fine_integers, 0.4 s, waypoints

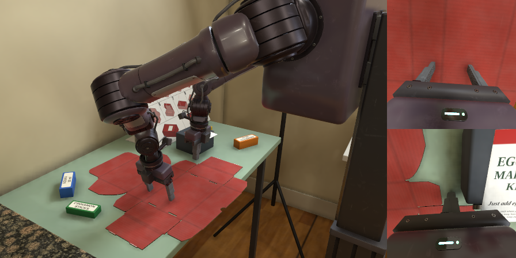R 520 -212 17, 7 1 -100, 1 -100 -1, 0. L 465 60 17, 0 -26 -97, -100 -1 0, 80. Base. Camera -167 759 632, 54 -75 -39, -81 -59 1
51966,-21237,1652,-31306,-79,-1170,0,46457,5989,1673,20894,-20775,2721,7998,0,0,0

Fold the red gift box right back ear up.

52629,-20545,2270,-31314,-66,-1164,0,46371,5936,589,20881,-20763,2764,8000,11,12,5
